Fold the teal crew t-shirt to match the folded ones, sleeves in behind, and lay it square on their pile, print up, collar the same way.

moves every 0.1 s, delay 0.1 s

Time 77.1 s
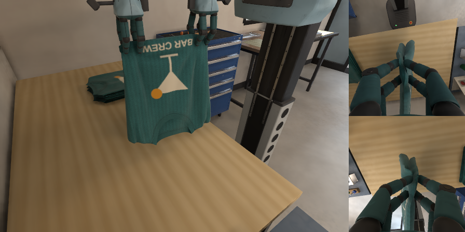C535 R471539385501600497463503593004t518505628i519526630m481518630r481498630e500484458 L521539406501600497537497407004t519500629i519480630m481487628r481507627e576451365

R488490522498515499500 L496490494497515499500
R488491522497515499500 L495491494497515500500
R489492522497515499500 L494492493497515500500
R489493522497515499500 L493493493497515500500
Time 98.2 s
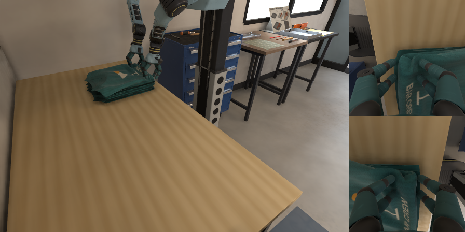C535 R435616561480597487582523553045t519468631i519529631m481529631r481468630e435512623 L465616516480597488418477447045t518532631i519470631m481470631r481531631e500517466

R510494505503500495500t500504500i500494499m500494499r500506500 L510495505504500495500t500494499i500508499m500508499r500491499
R511493507503500495500t500509499i500485497m500486497r500514498 L511494506504500495500t500499500i500501500m500501500r500499500
R512493507503500495500t500500501i500499500m500500501r500500501 L512492507503500495500i500499500
R513492507503500495500t500499501i500505501m500504501r500497501 L513491507503500495500t500501501m500497501
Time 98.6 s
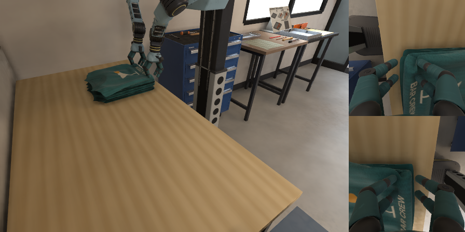C535 R438615563486599491583517553031t519474630i519521630m481522630r481476630e435510624 L468615518486599492417484446038t518528631i519474631m481474631r481527631e500516465

R514490507503500495500r500494501e500493503 L514490508503500495500e499494498
R514488508504500495500 L514488507503500495500
R513484508504500495500i500502500m500502500r500499500 L514484508503500495500
R512479506504500495500e506494513 L511478506503500495500
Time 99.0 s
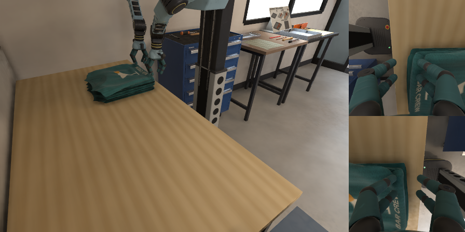C535 R442611566492600495584510554041t519472632i519528631m481528631r481471631e435508626 L473611520492600495417490446041t518529631i519471631m481471631r481529631e500514464

R509474504503500495500 L509474505504500495500
R506474503 L506474502
R502476503501500498500 L504476499
R499476503501500499500 L502477497
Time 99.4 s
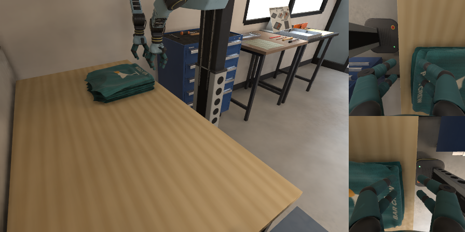C535 R445603568497600498584504554041t519471632i519529631m481529631r481471631e437505630 L475603522496600499416496445041t518529631i519471631m481471631r481529631e500510461

R497474502 L501475495500500499500
R495472502 L500472493
R492469503501500499500 L498469490500500499500
R488467502 L496467487
